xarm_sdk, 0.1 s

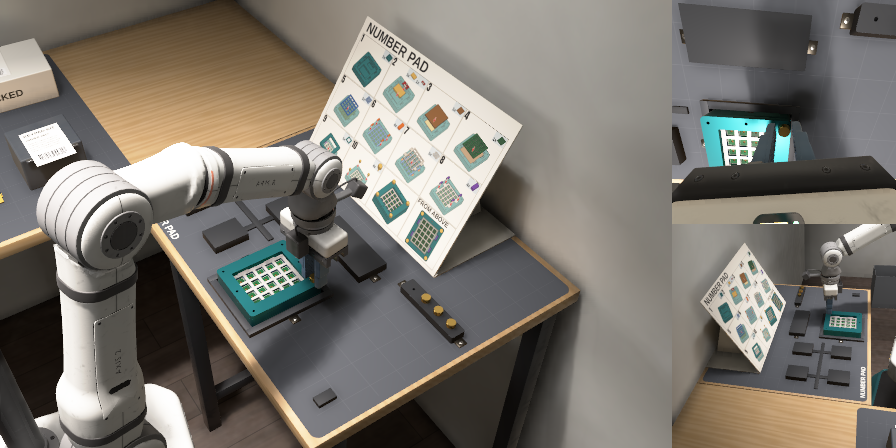R 428 183 47, -1 0 -100, 36 -93 0, 21. Camera 134 -634 985, 27 67 -69, 93 -38 0
arm.set_servo_cartesian([428.2, 183.0, 47.1, 180.0, 0.5, 20.9])
arm.set_gripper_position(164)

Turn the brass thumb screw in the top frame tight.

arm.set_servo_cartesian([428.2, 183.1, 46.9, 180.0, 0.5, 49.4])
